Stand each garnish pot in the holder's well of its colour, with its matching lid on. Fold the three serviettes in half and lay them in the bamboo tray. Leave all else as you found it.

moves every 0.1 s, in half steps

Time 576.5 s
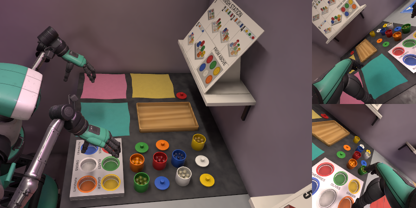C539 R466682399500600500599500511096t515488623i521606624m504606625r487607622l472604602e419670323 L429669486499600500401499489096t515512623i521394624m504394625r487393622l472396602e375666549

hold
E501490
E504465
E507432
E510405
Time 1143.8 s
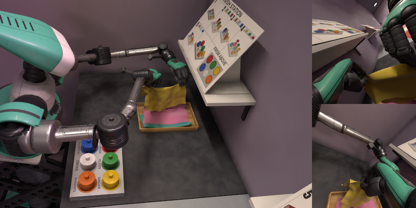C539 R509686511510596527534471590000t515544622i520557625m504555624r487552621l472554610e479648393 L547685516531581450457559569000t514455622i521444626m504444624r487448622l473446609e443672549

hold
hold
hold
hold
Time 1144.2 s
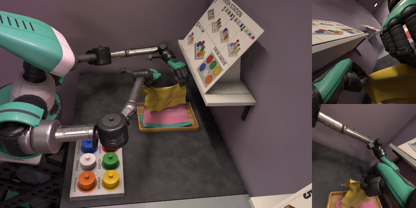C539 R509686511510596527534471590000t515544622i520557625m504555624r487552621l472554610e479649393 L547685516531581450457559569000t514455622i521444626m504444624r487448622l473446609e443672549

hold
hold
hold
R503500499 L503502499
R508502498 L508504498
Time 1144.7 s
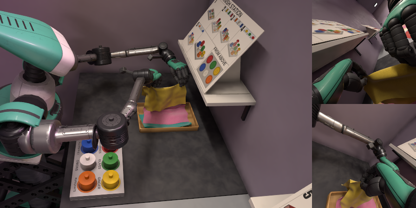C539 R509686511510596527534471590000t515544622i520557625m504555624r487552621l472554610e479649393 L548686516531581450457559568000t514455622i521444626m504444624r487448622l473446609e443672549

R514504497 L514504497500498500500
R516506496 L515504495500496500500e508494495
R517506494 L516506496498496499500
R517506494497500501500 L515506498499496497500
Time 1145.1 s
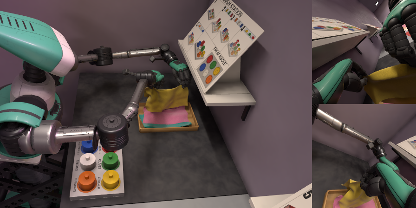C539 R513687510510596527534471590000t515544622i520557625m504555624r487552621l472554610e479650393 L551687515532580450456560567000t514455622i521444626m504444624r487448622l473446609e445672547

R519506495 L516506496498496499500
R516508496 L516506496500496500500
R515506495 L514504497
R509502496 L510502499501498498500
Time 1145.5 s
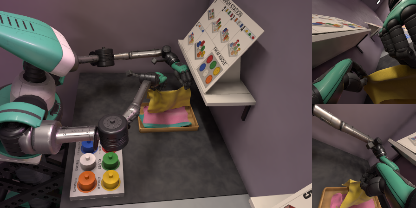C539 R516689509510596526534472590000t515544622i520557625m504555624r487552621l472554610e479651394 L554688514534580450455560566000t514455622i521444626m504444624r487448622l473446609e448672545

R505500499
L500500500
hold
hold
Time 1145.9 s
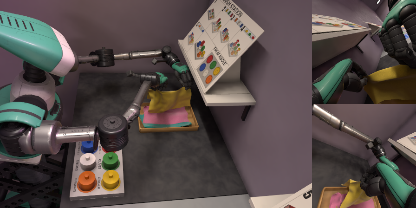C539 R517689509510596526534472590000t515544622i520557625m504555624r487552621l472554610e479652394 L555688514534580451455560566000t514455622i521444626m504444624r487448622l473446609e448672544

hold
hold
hold
hold
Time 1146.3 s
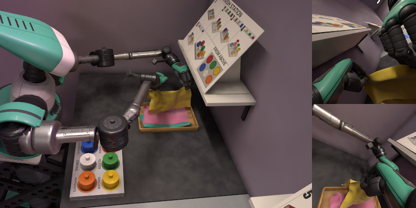C539 R517689509510596526534472590000t515544622i520557625m504555624r487552621l472554610e479652394 L555688514534580451455560566000t514455622i521444626m504444624r487448622l473446609e448672545

hold
hold
hold
R500500493 L500502496
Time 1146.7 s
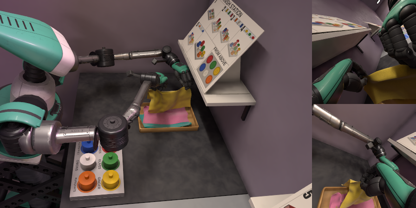C539 R517689509510596526534472590000t515544622i520557625m504555624r487552621l472554610e479652394 L555688514534580451455560566000t514455622i521444626m504444624r487448622l473446609e448672545

R500504488 L502504489
R501508482 L501508482502500504500
R501510479 L501512479504500505500
R502512478 L501512482505500503500
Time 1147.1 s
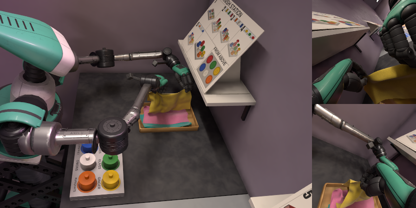C539 R517690505510596526534472590000t515544622i520557625m504555624r487552621l472554610e479652391 L555691511533582452454558567000t514455622i521444626m504444624r487448622l473446609e448672544

R501514479 L500514484505500503500
R499516483 L499516486505500503500
R499516486 L499518486505500503500
R499518486e501498487 L501518487507500504500
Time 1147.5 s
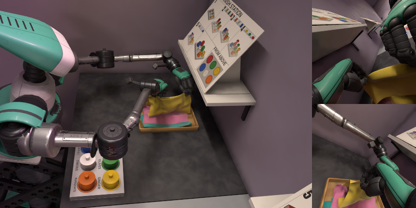C539 R517694502510596526534472590000t515544622i520557625m504555624r487552621l472554610e480654387 L555694508531584456452554569000t514455622i521444626m504444624r487448622l473446609e448673544

R498518487500502500500e500498488 L500518488507500504500
R498516492 L500516493505500503500
R499512495500502500500 L499510495503500502500
hold
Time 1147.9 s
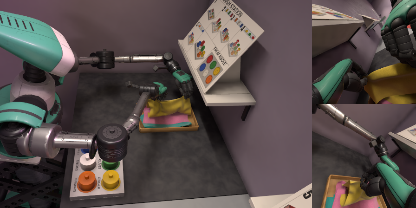C539 R517697500510596526535472589000t515544622i520557625m504555624r487552621l472554610e480654385 L555697507529586459451550571000t514455622i521444626m504444624r487448622l473446609e449673543

hold
hold
hold
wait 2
R497502505 L497502505502500501500
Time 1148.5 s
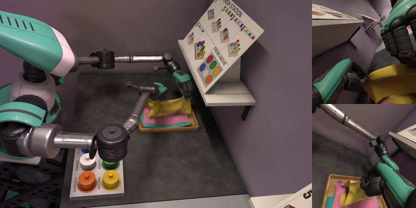C539 R517697500510596526535472589000t515544622i520557625m504555624r487552621l472554610e480654385 L555697507529586459451550571000t514455622i521444626m504444624r487448622l473446609e449673543

R492502509 L495506509
R490506513 L492508509502500501500
R489506510 L491510507503500502500
R493510503 L493510503
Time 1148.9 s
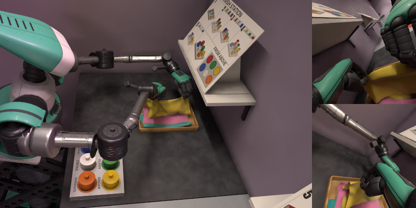C539 R515699502510596526535472589000t515544622i520557625m504555624r487552621l472554610e480654387 L553700509528588461451548572000t514455622i521444626m504444624r487448622l473446609e448674544

R497510498 L497512498502500504500
R498512492 L498512492504500505500
R497514489 L500512488507500504500
R499516483 L500512484507500504500
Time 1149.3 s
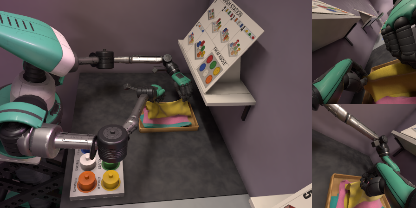C539 R515702500510596526535472589000t515544622i520557625m504555624r487552621l472554610e480655385 L553702507525590464449544574000t514455622i521444626m504444624r487448622l473446609e448674544

R502518478 L500512481505500503500
R502516478 L501510482505500503500
R501512482 L502508485
L501504491502500501500
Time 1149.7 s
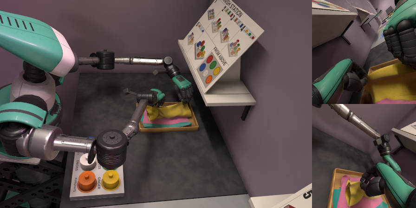C539 R515705496510596526535472589000t515544622i520557625m504555624r487552621l472554610e479657382 L553705504524591466448541575000t514455622i521444626m504444624r487448622l473446609e449674543

R499500497
hold
L500498500
Le500492504
hold
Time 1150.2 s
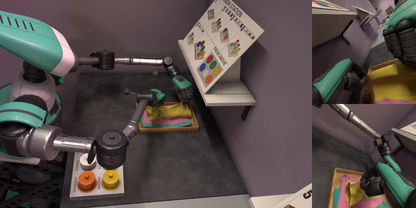C539 R515705496510596526535472589000t515544622i520557625m504555624r487552621l472554610e479657381 L553705503523591466448541575000t514455622i521444626m504444624r487448622l473446609e449673543

hold
hold
hold
R501502494 L500502496
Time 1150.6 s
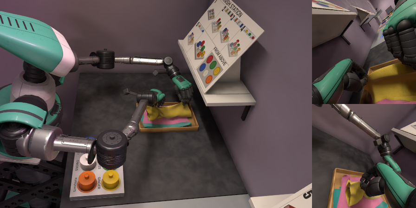C539 R515705496510596526535472589000t515544622i520557625m504555624r487552621l472554610e479657381 L553705504523591466448541575000t514455622i521444626m504444624r487448622l473446609e449673543

R503504490 L503504490502500501500
R504508486 L505508484503500502500
R503508483500502500500 L504508481503500502500
R504510481 L505510480503500502500
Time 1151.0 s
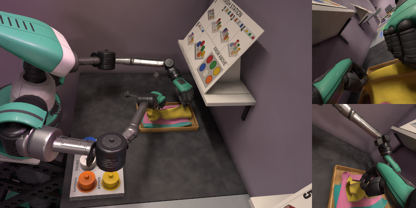C539 R516706493510596526536472589000t515544622i520557625m504555624r487552621l472554610e479658379 L554707500522592468448539576000t514455622i521444626m504444624r487448622l473446609e450673542

R504508481 L505508480503502502500
R507510481 L505510480503502502500
R507510481 L505510480503502502500
R504510481 L507510481503500502500
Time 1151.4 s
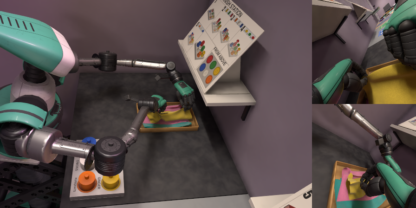C539 R517708489511596526536472589000t515544622i520557625m504555624r487552621l472554610e479659376 L555709496520593470448536578000t514455622i521444626m504444624r487448622l473446609e452673539

R504508481500502500500 L507508481503500502500
R504506486 L505506484
R503504490 L503504488
R501502494
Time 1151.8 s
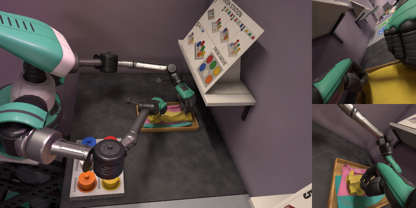C539 R518710487511596526537472589000t515544622i520557625m504555624r487552621l472554610e478659373 L556710493519594471448535578000t514455622i521444626m504444624r487448622l473446609e454673537

hold
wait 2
L500500500
R500500500 L499502497502502501500
R500504496 L500504496503502502500
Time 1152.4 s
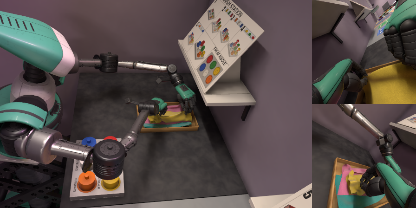C539 R518710486511596526537472589000t515544622i520557625m504555624r487552621l472554610e478660373 L556711493519594472448534579000t514455622i521444626m504444624r487448622l473446609e454673536

R501510491 L501506491503502502500
R499512486 L501510487505502503500
R499514486500498500500 L501512482507504504500
R500516484 L503512483507504504500
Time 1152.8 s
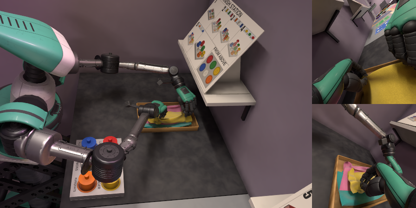C539 R518713484511596526536472589000t515544622i520557625m504555624r487552621l472554610e478661371 L556713490516596475449530581000t514455622i521444626m504444624r487448622l473446609e456673534

R502516485 L502514485505504503500
R499514486500498500500 L502514485505504503500
R500512488 L501512487505502503500
R502510489 L502508489505502503500
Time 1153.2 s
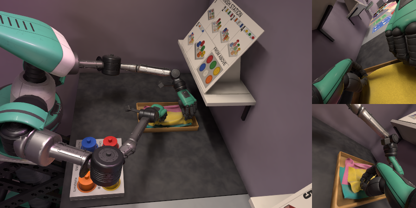C539 R518716481510596526535472589000t515544622i520557625m504555624r487552621l472554610e477662369 L557716488513597478450525583000t514455622i521444626m504444624r487448622l473446609e458673530

R501506494 L501504494
R499502497
hold
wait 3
Rt501507497i500494498m500500499r500504501l500504500 Lt502494498i500508497m500500499r500497500l499497500
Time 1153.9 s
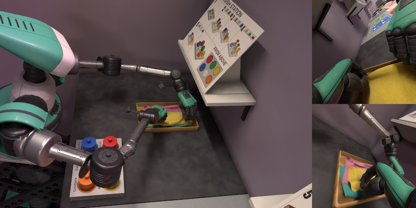C539 R519717480510596526535472589000t515544622i520557625m504555624r487552621l472554610e477663368 L557717487513597479451525583000t514455622i521444626m504444624r487448622l473446609e459672528

Rt500494501i500503500m500507501r500510501l500508500 Lt501508501i500498499m500494500r500491500l500494500
Rt500484502i501509500m500511501r501512500l501509500 Lt501517503i500491500m500490501r500489500l499487500
Rt500483502i500510500l500507500 Lt501519503i500490500r500491500l500489500
Ri500507501r500506500l500508500 Lt500513502r500492500l500492500
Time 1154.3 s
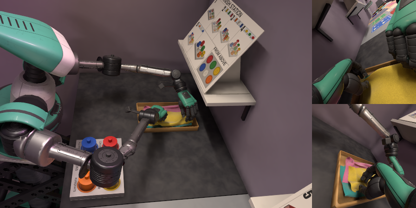C539 R519716480510596526535472589017t515532624i521564625m504565625r488564622l473563610e477663368 L557717487513597479451525583017t515468624i521436625m504435625r487438621l472435609e459672528

Rt500495501 Lt500505500i500497500l501496500
hold
Ll500499500
Rt500501500
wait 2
R498492499t500499500m500501500r500501500 L498492499498500499500m500499500l500499500
